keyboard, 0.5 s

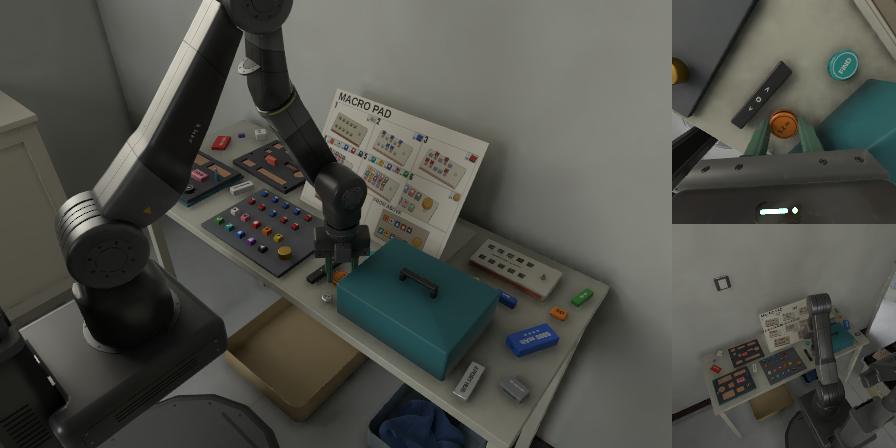R 5 738 753, 0 100 0, 100 0 6, 39. Base. Camera 759, -1 62 78, 100 1 0

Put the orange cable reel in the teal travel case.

> a6 r23 w6 x10
